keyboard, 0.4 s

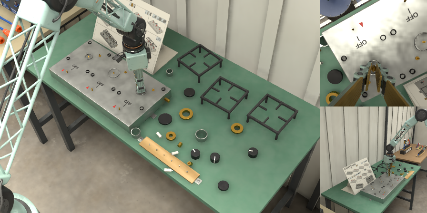R -173 1348 1213, 0 100 0, -21 0 98, 13. Camera 1435, -5 78 63, 100 6 0

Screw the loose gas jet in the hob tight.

> a1 e36 x13
